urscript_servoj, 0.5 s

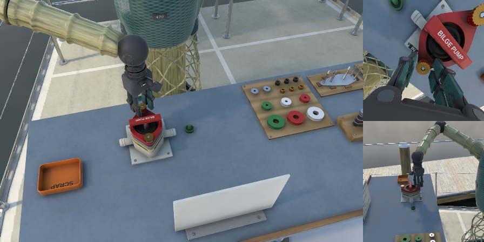R joints 117 38 65 118 105 74 -143, 629 -88 121, 0 0 -100, 59 -81 0, 37. Torso joints 598. Base. Camera 1305 -17 879, -62 6 -78, 10 100 0
servoj([2.0451, 0.6713, 1.1283, 2.0645, 1.8354, 1.2905, -2.5010])
rq_move(170)
set_torso([0.598])
set_base([0.000, 0.000, 0.0000])

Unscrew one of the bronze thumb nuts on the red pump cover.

servoj([2.1182, 0.6413, 1.0422, 2.0608, 1.8851, 1.2288, -1.5090])
set_torso([0.596])
set_base([0.000, 0.000, -0.0003])
